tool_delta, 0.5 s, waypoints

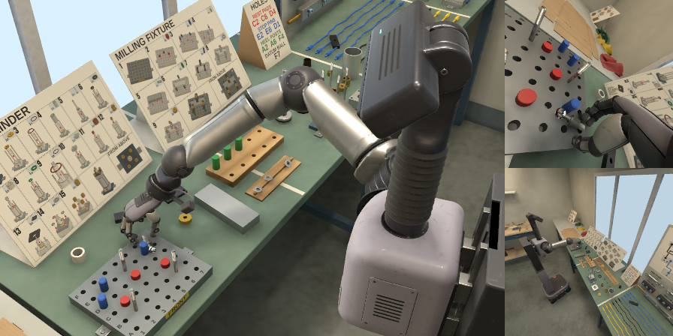R -246 941 880, 0 100 0, -95 0 -30, 26, tips 12 20 104, 20 59 105, 5 58 105, -8 34 55. Base. Camera 1819, 0 65 76, 100 1 0

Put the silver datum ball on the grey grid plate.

R500501477500500500499t500500500i499501500m500500500r500500500 B500500500
